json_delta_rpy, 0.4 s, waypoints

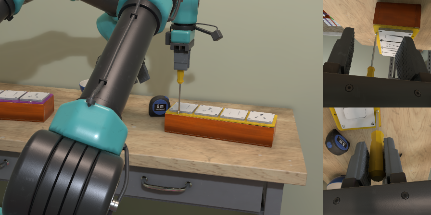R 768 17 213, 0 0 -100, -95 -31 0, 20. L 761 163 147, -4 -53 -85, 100 -2 -4, 57. Camera -400 -595 506, 82 48 -31, 51 -86 3

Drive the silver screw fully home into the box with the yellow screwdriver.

{"right": {"position": {"x": -1.0, "y": 1.7, "z": -4.0}, "rotation": {"roll": -0.1, "pitch": -0.2, "yaw": -48.2}, "grip": 0.00}, "left": {"position": {"x": 0.3, "y": 0.1, "z": 0.7}, "rotation": {"roll": 0.0, "pitch": 0.0, "yaw": 0.5}}}
